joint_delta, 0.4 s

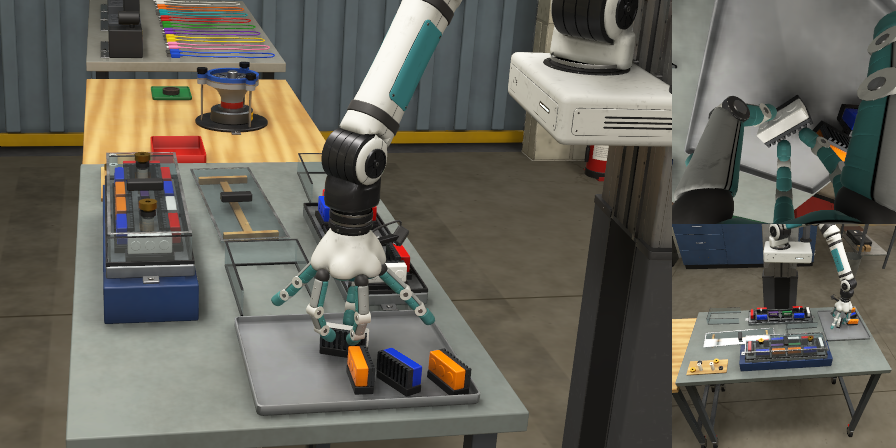R joints -42 58 86 0 36 -29, 502 394 897, 0 0 -100, 33 94 0, 39, tips 0 -28 146, 113 -37 129, 16 22 147, -16 22 146, -109 -35 133. Torso joints 836. Base. Camera 696 1819 1583, -11 -93 -35, -99 10 5

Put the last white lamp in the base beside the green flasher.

R500503500500496500474t500509500i500500500m494492500r505493500l496499496 B500500500
